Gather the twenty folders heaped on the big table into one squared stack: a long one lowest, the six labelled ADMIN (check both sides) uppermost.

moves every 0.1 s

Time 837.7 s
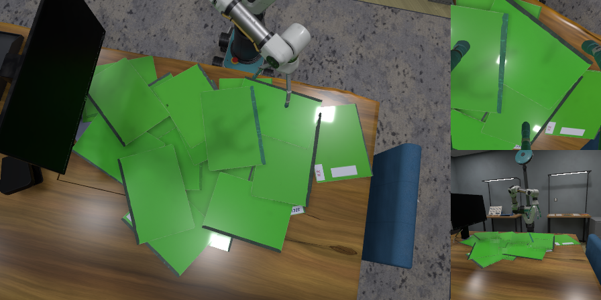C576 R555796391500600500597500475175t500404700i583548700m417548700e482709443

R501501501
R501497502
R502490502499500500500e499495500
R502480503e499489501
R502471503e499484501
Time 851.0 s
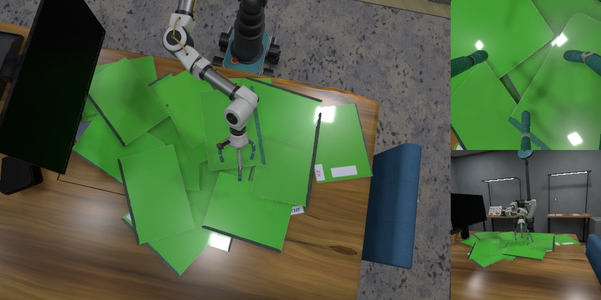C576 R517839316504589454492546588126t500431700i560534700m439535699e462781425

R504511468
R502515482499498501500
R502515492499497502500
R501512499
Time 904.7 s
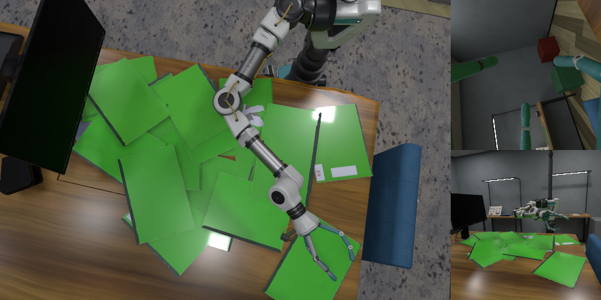C576 R593781224557517420546574549093t500447700i546526699m454527700e508779363

R519536516522502517500e517499489
R503545512523504521500e518494488
R482548506522508524500e518490487
R469545504521511525500e518488487
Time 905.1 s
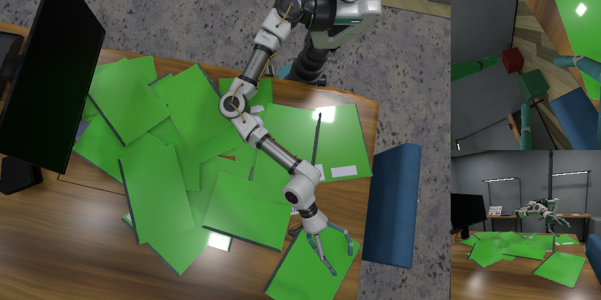C576 R594797228546548426533568565093t500447700i546526699m454527700e513779360

R463540505520512525500e519487487
R462533509519512524500e519488487
R463527513518511522500e518489489
R465520515517511520500e517489490
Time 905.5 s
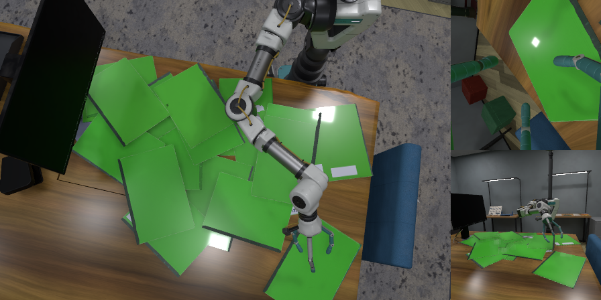C576 R580811231520573435525561576093t500447700i546526699m454527700e519775356

R467515517515510518500e516490491
R471511517514509516500e515491492
R475507516512507513500e513492493
R480504515510506511500e512493494
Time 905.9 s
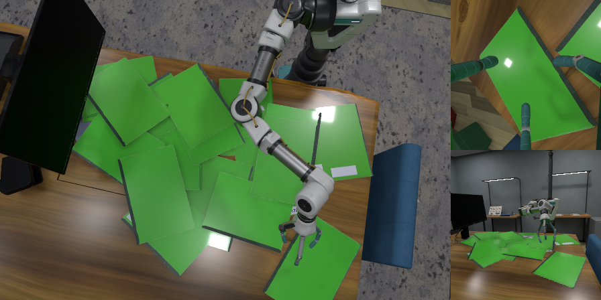C576 R568816237499585447522552583093t500447700i546526699m454527700e523773354

R485502513508505509500e510494495
R488501510506504507500e508495496
R493501507
hold
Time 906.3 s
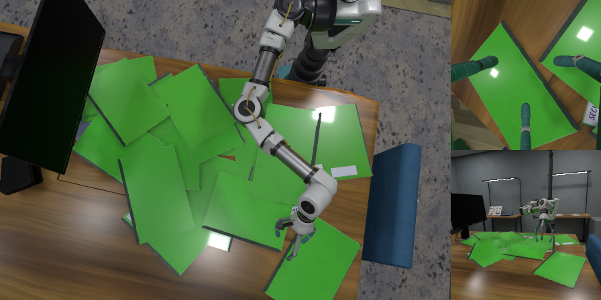C576 R562817241490588454522547585093t500447700i546526699m454527700e525771353

hold
R500499502500500501500
R501500501
R501500501
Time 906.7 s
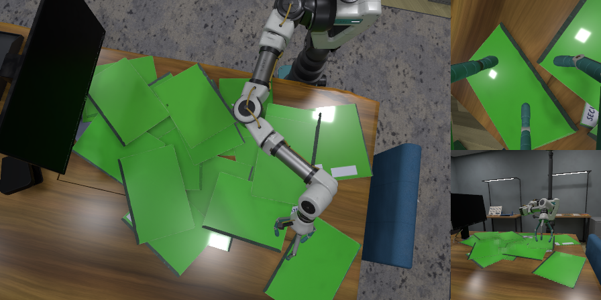C576 R562817241489588454522547586093t500447700i546526699m454527700e525771353

hold
B497501500
B487503500
B472506500
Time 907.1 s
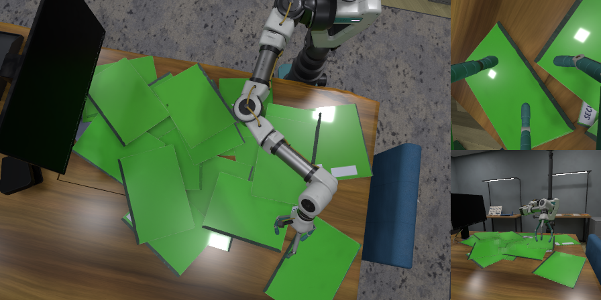C576 R562818244489588455522547586093t500447700i546526699m454527700e525771355

B459509500
B450511499
B446511499
B447511499
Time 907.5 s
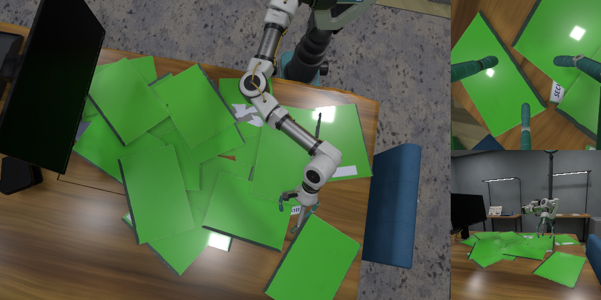C576 R567817267488588454522547585093t500447700i546526699m454527700e530771375

B454509499
B465507500
B479504500
hold
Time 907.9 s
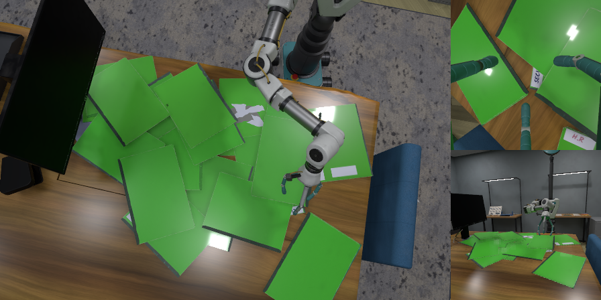C576 R570817280488588454522547585093t500447700i546526699m454527700e533771392

hold
hold
hold
hold
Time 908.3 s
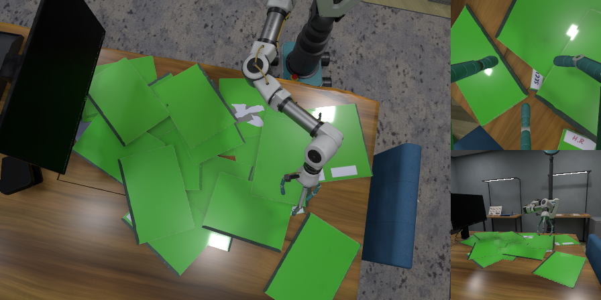C576 R569817280488588454522547585093t500447700i546526699m454527700e532771392

hold
hold
hold
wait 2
R500510497t500495500i504502500m497502500
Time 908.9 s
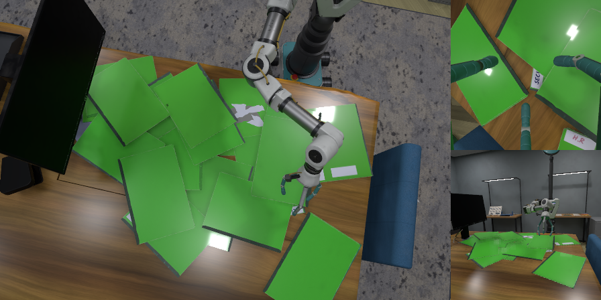C576 R569817280488588454522547585093t500447700i546526699m454527700e533771391

R499522492t500490500i509505500m492505500
R498536486t500485500i513508500m487508500
R498543483i511506500
R498547482
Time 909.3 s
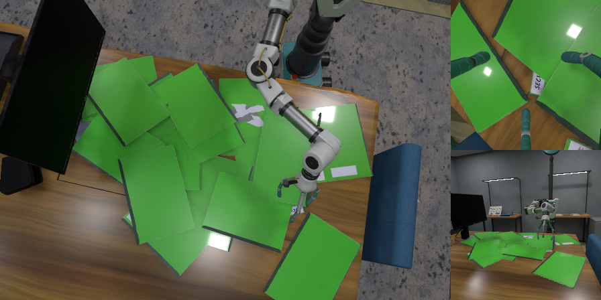C576 R569827275488588455522547586122t500432700i558534700m442534700e537775391

R498546482t500498500i502501500
R498539486500499501500
R499532492500497502500
R500523498500496503500
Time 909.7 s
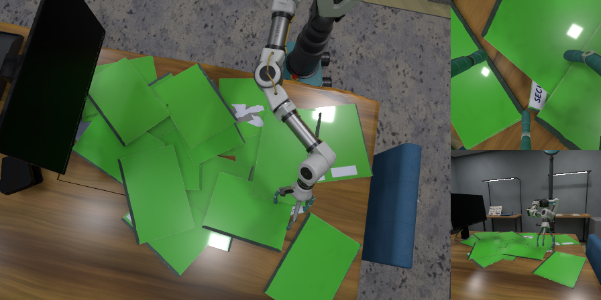C576 R568841270488589455521546586125t500431700i560534699m440534700e544779389

R500518500500496503500
R501511501500497502500
R501506501
hold
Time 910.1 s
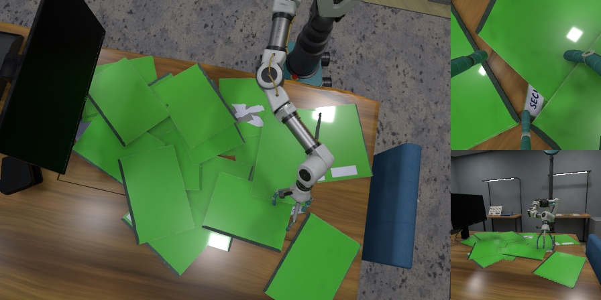C576 R568845270488588455516547587125t500431700i560534699m440534700e545781390

hold
hold
R502500507
R503500514
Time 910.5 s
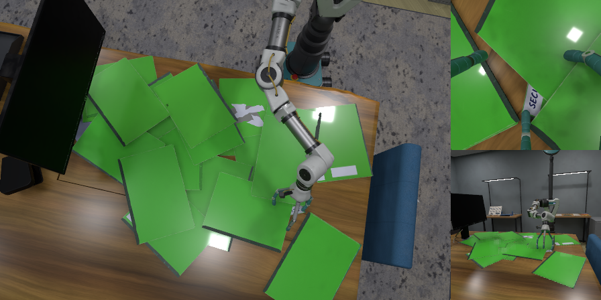C576 R568845271488588455516547587125t500431700i560534699m440534700e544781390

R504500522
R505500527
R507500534500500499500
R508500539
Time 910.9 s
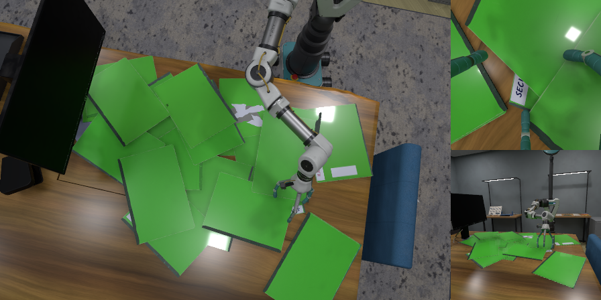C576 R570845280488588454516547587125t500431700i560533700m440534700e536784393

R509500542500500499500e467505516
R509501543500500499500i500502500e469505516
R510502544
R510503544i500503500
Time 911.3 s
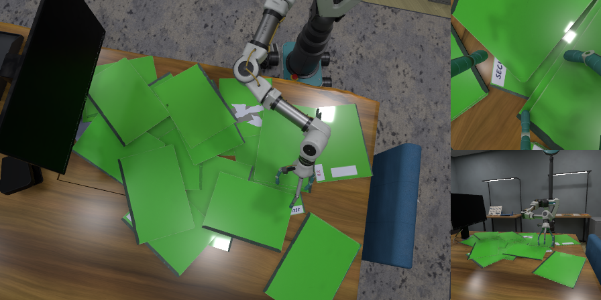C576 R572845294489588454517548586125t500431700i560534700m440534700e525787399

R509503543i500501500
R509503543i500501500
R510503543
R510503544i500502500m500503500
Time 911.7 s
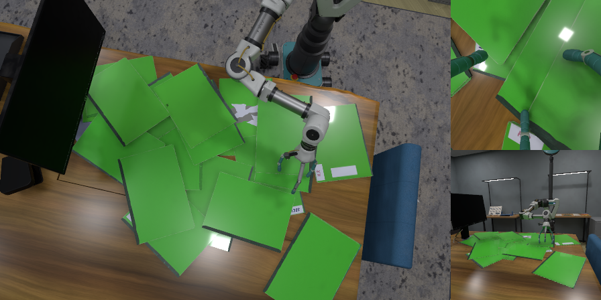C576 R575845308489588454517548586124t500431700i560533700m440532700e518789404

R510502544i500503500
R510502544i500504500m499504499
R509502544
R510502543m499504499
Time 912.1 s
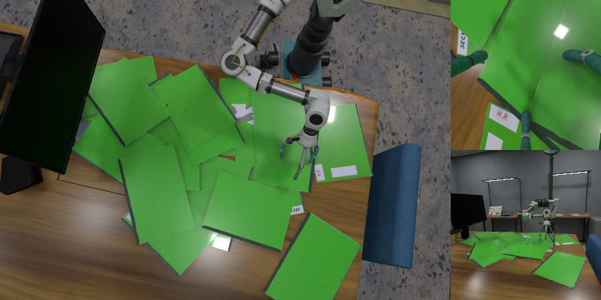C576 R578845323489588454517547586125t500431700i560533699m440535699e513791408

R510502543i501505500
R509501542
R508499536m500502500
R507496529
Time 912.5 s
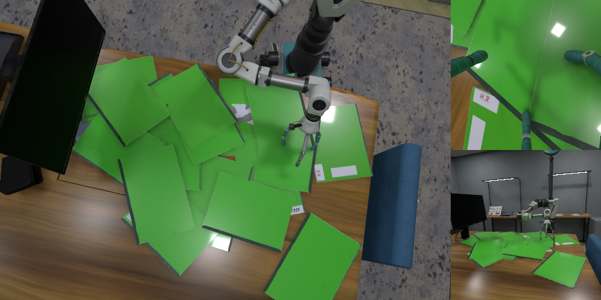C576 R581845336489588454517547587127t500431700i560536700m439537699e509793412

R506485519500501499500m500501501
R509476511498502499500i500499500m500499501
R527477508492497500500i500498500m501498501
R549487508486491501500i500497500
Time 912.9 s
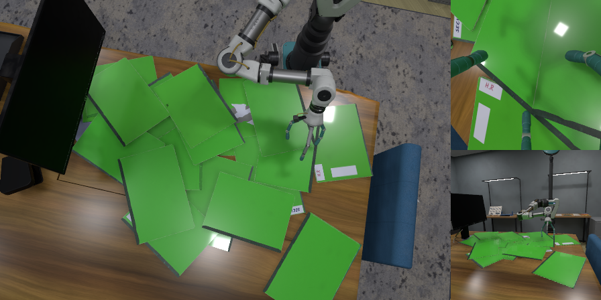C576 R586838340490586450516551584127t500431700i561536700m440536700e510792411

R567499509480485502500
R576505509477483502500
R579508509476481501500
R579509509475481500500
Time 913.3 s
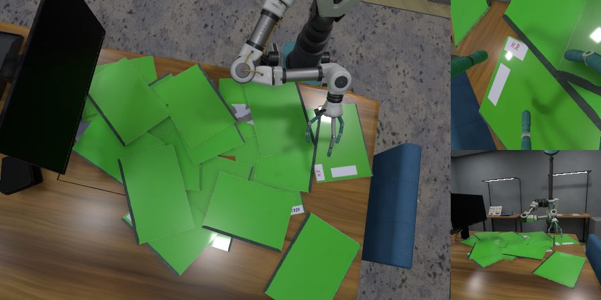C576 R611838341501570429500571570126t500431700i561535700m440535700e521800407

R576510508476481499500
R572510508477481498500
R560508507481484497500
R546506506486488497500
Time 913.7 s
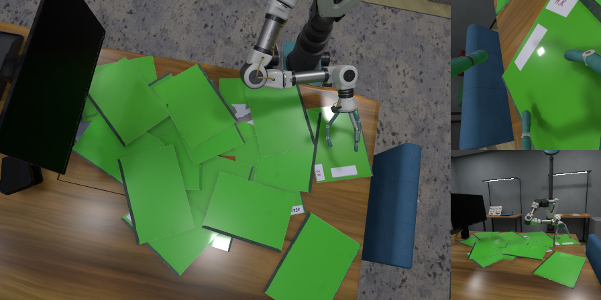C576 R635840342517550415489586549126t500431700i561535700m440535700e532807406

R527504503491492498500
R513503502
R504501501
hold
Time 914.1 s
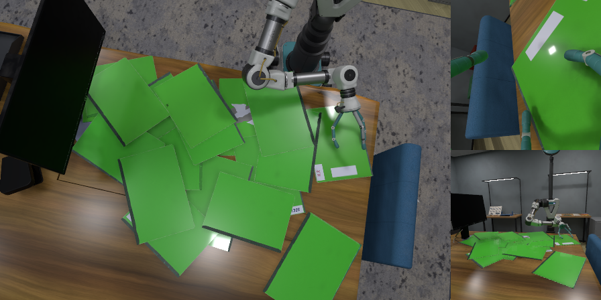C576 R640840342522545414488589544126t500431700i561535700m440535700e534809406

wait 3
R500501499
hold
hold
R500501501
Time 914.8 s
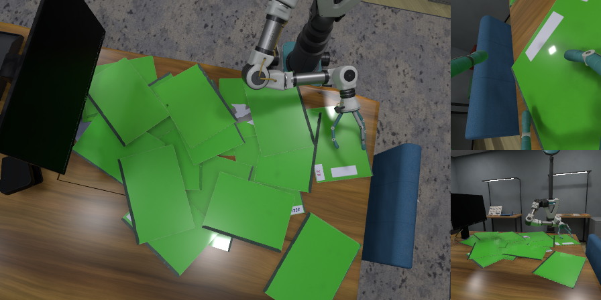C576 R640840342522545414488589544126t500431700i561535700m440535700e534809406

hold
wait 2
B498500499
B491500494
B481500488
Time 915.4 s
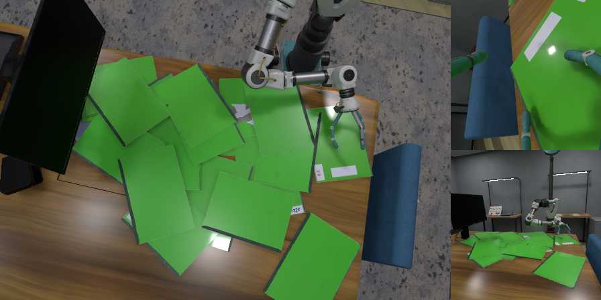C576 R639841343522545414488589544126t500431700i561535700m440535700e533809408

B471500482
B463499477
B455499471
B447500467
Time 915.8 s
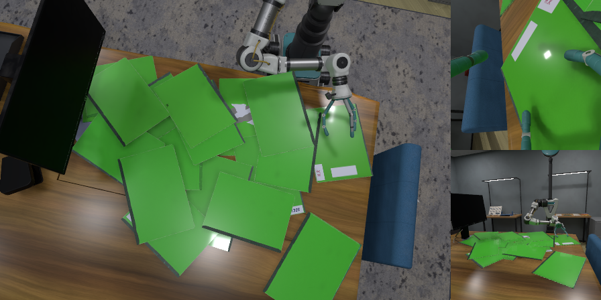C576 R628840358516545412492589544126t500431700i561535700m440535700e528809430

B441501463
B437501460
B435501458
B433501458
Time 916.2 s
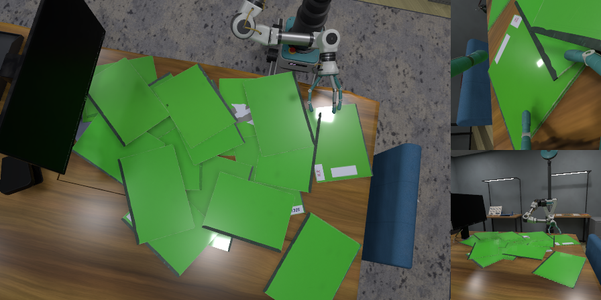C576 R613840385505545411497589545126t500431700i561535700m440535700e522809468

B433501458
B434501458
B437501460
B441501463
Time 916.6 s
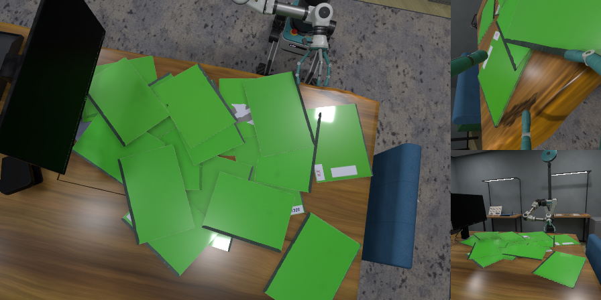C576 R601840416494545411503589545126t500431700i561535700m440535700e521809510

B447500466
B454500470
B462500475
B470500481
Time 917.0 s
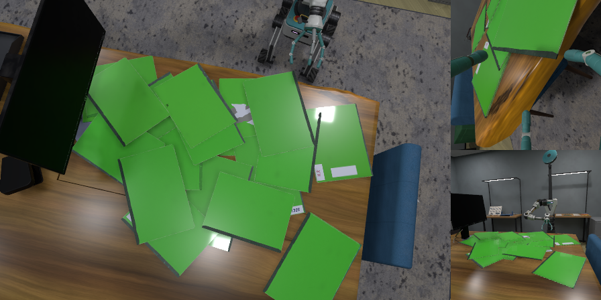C576 R594840439485545412507589544126t500431700i561535700m440535700e524809540

B479499487
B489500493
hold
hold
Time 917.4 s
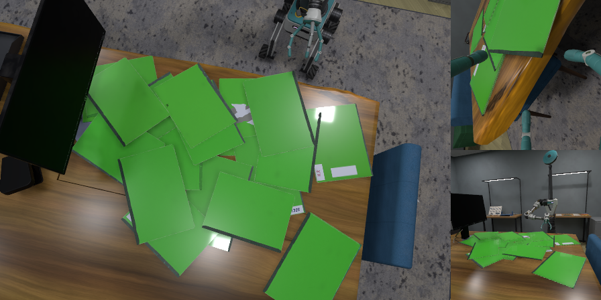C576 R593840445483545412508589544126t500431700i561535700m440535700e525809548

hold
hold
hold
hold
R490496496503500500500
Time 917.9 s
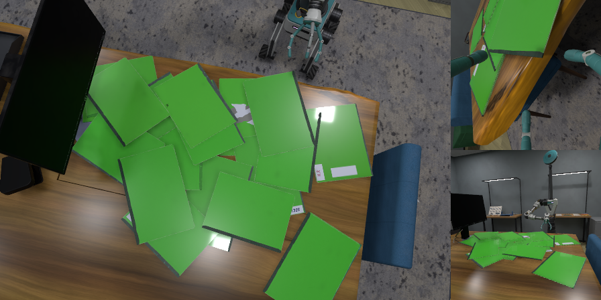C576 R593840445483545412508589544126t500431700i561535700m440535700e525809548

R477492491506500499500
R460485484511501498500
R448482479514501497500
R440477476516501496500
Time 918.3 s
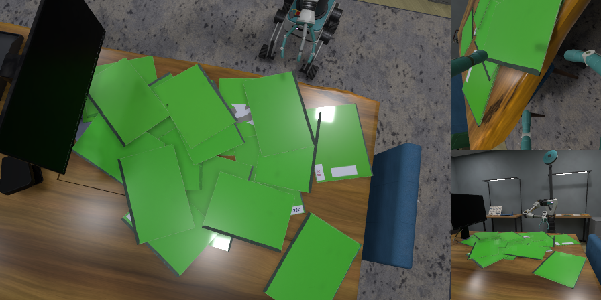C576 R581837440483554418510584553126t500431700i561535700m440535700e518801549

R435476474517501496500
R434475474518501496500
R433476474518502496500
R434476474518502496500
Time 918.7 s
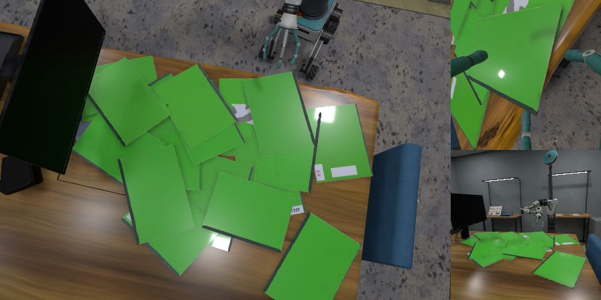C576 R559830432485570431514571569126t500431700i561535700m440535700e509785550

R434476473518501496500
R436477474517501496500
R441478476516501496500
R453482481513501496500
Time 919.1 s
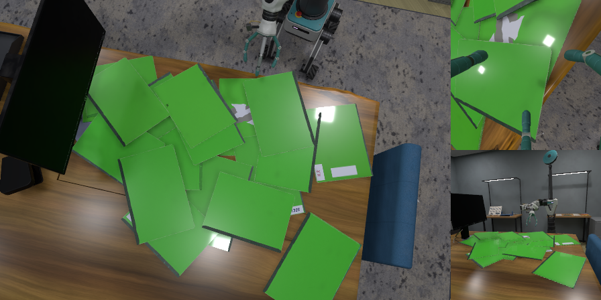C576 R537824424488583446518555582126t500431700i561535700m440535700e508772546

R465486486510501497500
R480492492
hold
hold
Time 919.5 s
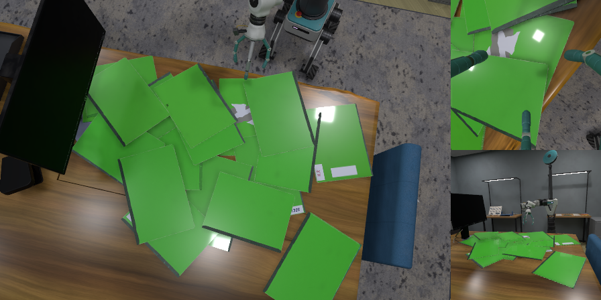C576 R528820420490588454520547586126t500431700i561535700m440535700e511766542

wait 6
R501501501
hold
hold
hold
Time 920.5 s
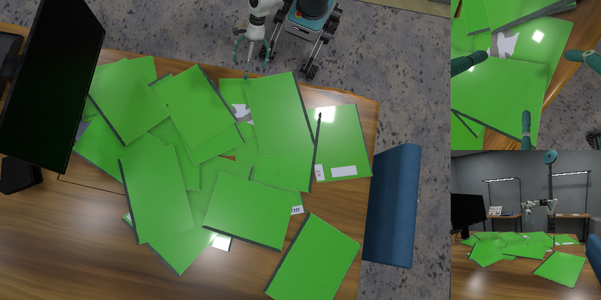C576 R527820420489588454520547586126t500431700i561535700m440535700e511767542

hold
B506498506
B516493516
B528489528
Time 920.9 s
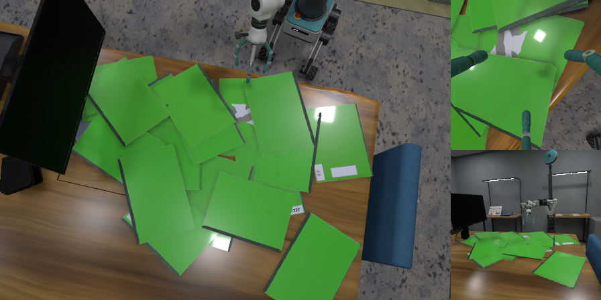C576 R530820414491588453517547586126t500431700i561535700m440535700e509767537

B538485538
B547482546
B553480553
B558480557
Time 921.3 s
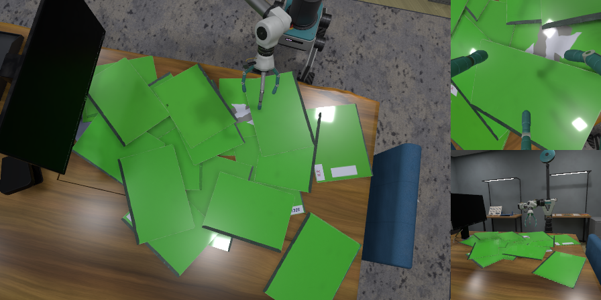C576 R540820383498588453504547588126t500431700i561535700m440535700e503767506

B560479559
B559480558
B555481555
B550482549
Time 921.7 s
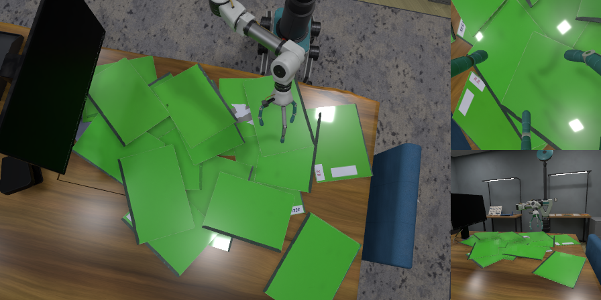C576 R560821350506588453489547588126t500431700i561535700m440535700e502767463

R503499502 B542484542
B533488533
B522492522
B510496511
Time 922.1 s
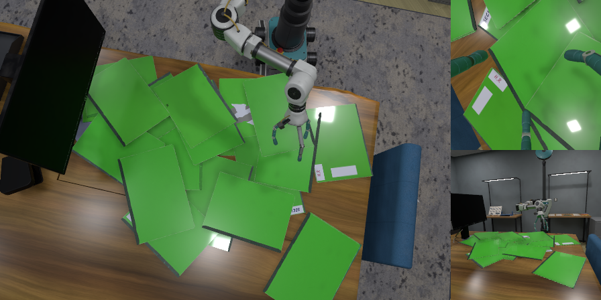C576 R572821334510588454481547586126t500431700i561535700m440535700e504766438

hold
hold
hold
hold
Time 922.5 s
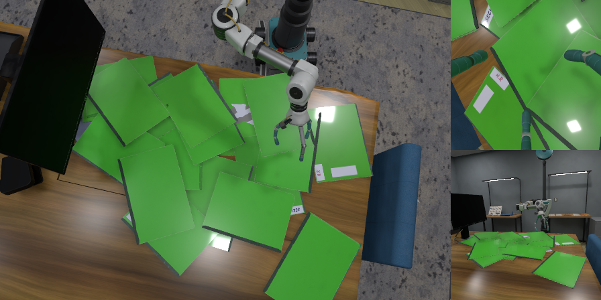C576 R573820335510588454481547586126t500431700i561535700m440535700e505766437

hold
hold
hold
R503513495
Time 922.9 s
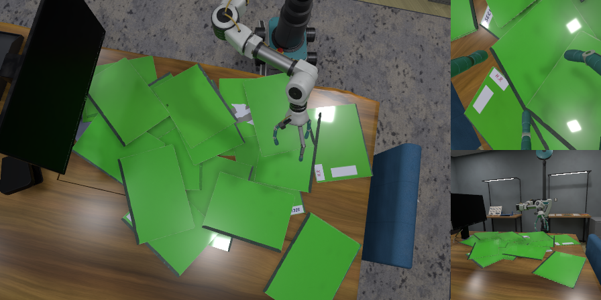C576 R572820335510588454481547586126t500431700i561535700m440535700e504767437

R505527490
R508542484
R509549480
R508547483
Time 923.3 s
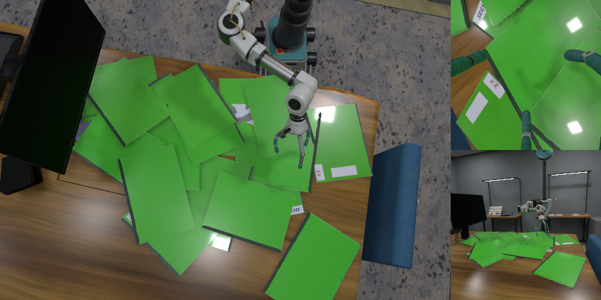C576 R574834329510588454481547586126t500431700i561535700m440535700e510772435

R506541488
R504532494
R502524498
R502514500
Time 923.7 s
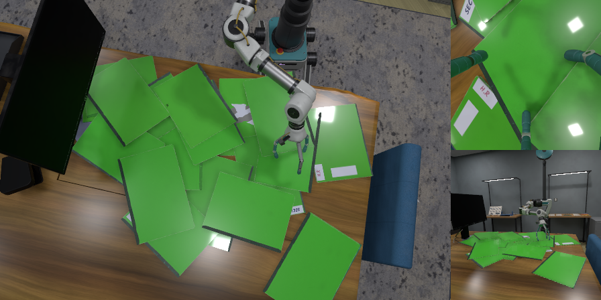C576 R575844326510588454481547586126t500431700i561535700m440535700e514778435

hold
hold
hold
R499501506m500499499
R498501512
